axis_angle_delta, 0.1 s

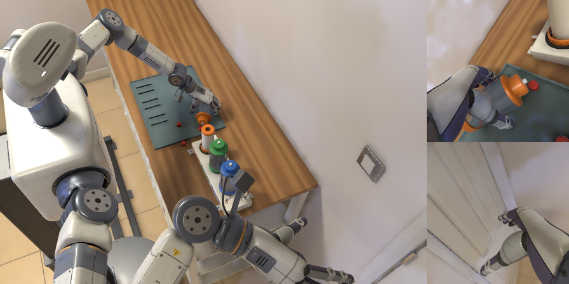R 435 -504 666, 88 0 -48, 6 -99 12, 96, tips 15 -12 123, 21 106 124, 4 106 125, -13 107 122, -28 104 102. L 549 354 44, 1 1 -100, -88 48 0, 90, tips 15 5 125, 21 -99 125, 4 -99 125, -13 -100 122, -28 -100 105. Base. Camera 183 -637 1269, 23 54 -81, 93 -37 1

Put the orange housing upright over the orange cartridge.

right position: 0.0 0.0 0.0
left position: 0.0 0.0 0.0; gripper: 8.7; thumb: 0.0 -0.2 0.0; index: 0.0 0.3 0.0; middle: 0.0 0.3 0.0; ring: 0.0 0.3 0.0; little: 0.0 0.1 0.0
